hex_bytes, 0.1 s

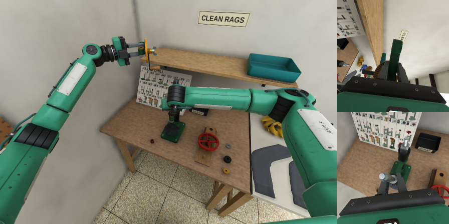R 18 462 532, -6 81 58, 99 0 11, 22. L -125 192 655, 89 0 46, 0 -100 1, 24. Head -5 42. Camera 691, 0 67 74, 100 0 0

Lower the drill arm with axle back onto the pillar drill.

8037FF7F2800800800969800800800800800800FFF800800
